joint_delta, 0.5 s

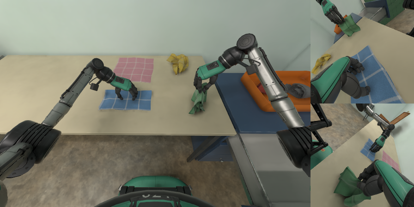R joints 48 36 -23 86 80 -99 -63, 510 -213 900, -1 -4 -100, -1 100 -4, 0, tips 16 36 123, 21 51 126, 3 48 126, -12 47 122, -28 49 109. L joints 49 26 -31 69 74 -86 -73, 548 156 795, 0 0 -100, 0 100 0, 50, tips 15 -14 124, 21 -79 125, 4 -79 125, -13 -80 122, -27 -82 109. Torso joints 240. Base. Head 0 45. Camera 134 0 1284, 61 0 -79, 0 -100 0

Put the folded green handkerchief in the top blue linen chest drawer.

R517466443485435519517500t505541477i497475487m502486492r500501500l500501500 L500497494492494503498502t500499500i500497500m500499501r500500500l500500500
